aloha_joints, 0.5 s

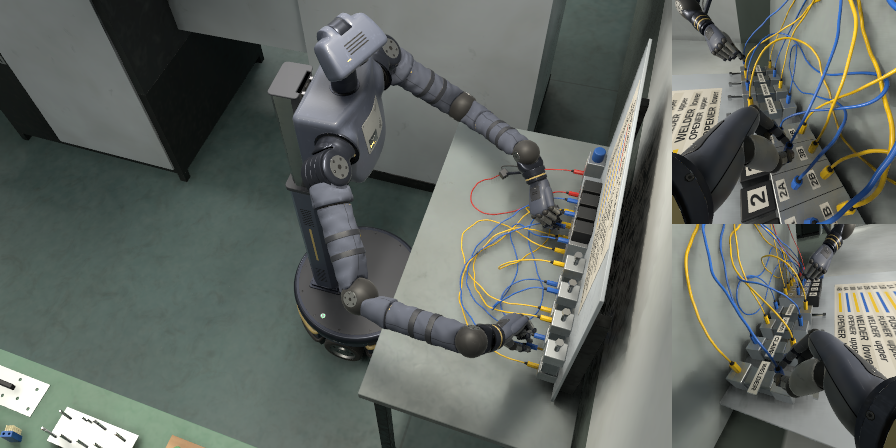R joints 41 48 -13 66 91 -73 -115, 652 -435 155, 69 -2 -72, 3 100 0, 1, tips 15 36 124, 16 59 125, 7 45 64, -10 43 57, -22 42 51. L joints 46 14 -47 82 48 -49 -68, 665 -21 106, 73 -5 -68, 7 100 0, 1, tips 15 -36 125, 16 -59 126, 6 -45 63, -10 -43 56, -22 -41 51. Torso joints 744. Base. Camera 582 -1163 1689, -27 50 -82, 94 34 -11
[0.799, 0.246, -0.812, 1.435, 0.838, -0.855, -1.191, 0.01, 0.015, -0.036, 0.125, 0.016, -0.059, 0.126, 0.006, -0.045, 0.063, -0.010, -0.043, 0.056, -0.022, -0.041, 0.051, 0.713, 0.843, -0.222, 1.148, 1.595, -1.281, -2.002, 0.01, 0.015, 0.036, 0.124, 0.016, 0.059, 0.125, 0.007, 0.045, 0.064, -0.010, 0.043, 0.057, -0.022, 0.042, 0.051, 0.744, 0.000, 0.000, 0.000]

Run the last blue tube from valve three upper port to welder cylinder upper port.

[0.829, 0.229, -0.813, 1.362, 0.884, -0.838, -1.245, 0.00, 0.017, -0.051, 0.119, 0.018, -0.044, 0.120, 0.006, -0.044, 0.063, -0.011, -0.043, 0.056, -0.022, -0.041, 0.052, 0.784, 0.816, -0.254, 1.067, 1.576, -1.314, -2.014, 0.00, 0.016, 0.048, 0.120, 0.018, 0.047, 0.121, 0.007, 0.045, 0.064, -0.010, 0.044, 0.056, -0.022, 0.042, 0.052, 0.744, 0.000, 0.000, 0.000]
